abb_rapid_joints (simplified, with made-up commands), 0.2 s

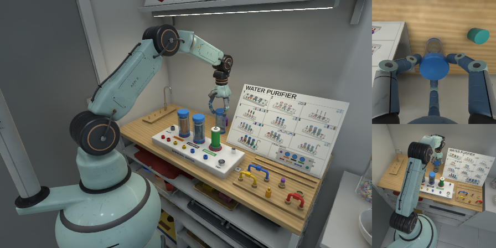R joints 55 43 71 6 61 -69, 347 -506 124, 1 -1 -100, 98 19 1, 55, tips 0 -35 147, 31 18 147, -31 18 147. Torso joints 293. Base. Camera -599 -226 591, 87 -9 -48, -13 -99 -5
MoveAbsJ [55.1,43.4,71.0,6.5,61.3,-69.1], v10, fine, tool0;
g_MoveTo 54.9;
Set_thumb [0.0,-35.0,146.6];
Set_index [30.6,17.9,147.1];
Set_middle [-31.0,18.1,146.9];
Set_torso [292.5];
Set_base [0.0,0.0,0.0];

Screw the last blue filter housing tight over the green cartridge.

MoveAbsJ [55.2,43.1,70.9,6.4,61.7,-69.1], v20, fine, tool0;
g_MoveTo 38.9;
Set_thumb [0.0,-27.7,144.1];
Set_index [20.6,11.9,143.1];
Set_middle [-21.0,12.0,142.9];
Set_base [0.2,0.0,0.0];
